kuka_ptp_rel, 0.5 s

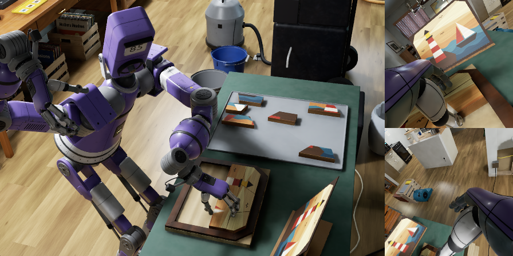R joints 70 123 17 88 117 -96 96, 326 -423 503, 62 53 -57, 40 -85 -35, 96, tips 15 -12 123, 21 106 124, 4 106 125, -13 107 122. L joints 120 -15 -94 69 39 -94 98, 583 -173 47, 24 7 -97, -94 -24 -25, 60, tips 16 -9 125, 24 -83 126, 6 -85 126, -10 -40 66. Torso joints 351. Base. Camera 1099 -1096 1151, -44 67 -59, 85 52 -4

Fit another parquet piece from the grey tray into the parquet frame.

R: PTP_REL {A1 -0.07, A2 0.02, A3 0.01, A4 0.01, A5 0.01, A6 0.05, A7 0.02}
L: PTP_REL {A1 0.04, A2 0.04, A3 0.11, A4 -0.53, A5 -0.01, A6 0.39, A7 -0.44}
L: GRIP(58.4)
L: SET_thumb({thumb_x -1.1, thumb_y -1.9, thumb_z 0.0})
